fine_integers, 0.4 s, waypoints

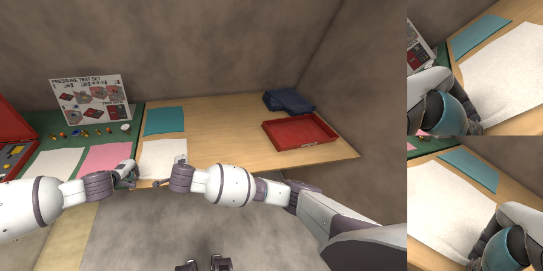R 476 63 22, 2 0 -100, 100 0 2, 0, tips 22 46 154, 25 66 156, 9 56 78. L 482 297 22, 3 0 -100, -100 0 -3, 0, tips 22 -51 154, 24 -72 155, 9 -56 78. Base. Camera 154 -9 698, 64 -7 -77, -12 -99 0
47574,6295,2159,22146,22109,263,0,2219,4594,15412,2522,6630,15558,879,5604,7835,48233,29727,2224,-22105,22003,-244,0,2159,-5126,15366,2405,-7184,15521,893,-5560,7846,0,0,0

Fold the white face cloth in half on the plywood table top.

47562,6288,2165,22152,22124,206,36,2481,7901,13984,3070,3400,14055,882,5606,7824,48236,29716,2218,-22125,22022,-179,42,2546,-8280,13997,3011,-4074,14147,891,-5509,7893,10,2,1
